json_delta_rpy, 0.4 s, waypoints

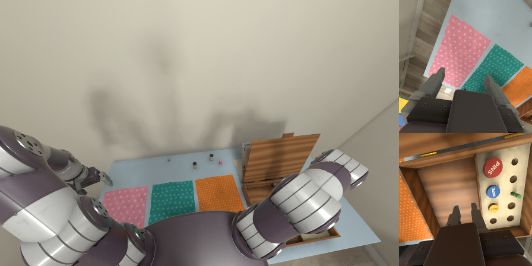R 202 -505 141, 6 0 -100, 1 -100 0, 28. L 307 405 334, 1 1 -100, 34 -94 0, 94. Base. Camera 20 -12 927, 68 -9 -72, -14 -99 0

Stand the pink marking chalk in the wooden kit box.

{"right": {"position": {"x": 39.1, "y": 164.2, "z": 0.8}, "rotation": {"roll": 0.6, "pitch": 3.0, "yaw": 0.2}}, "left": {"position": {"x": 0.1, "y": 0.7, "z": -0.3}}, "base": {"forward": 0.0, "left": 0.1, "turn_left": 0.0}}
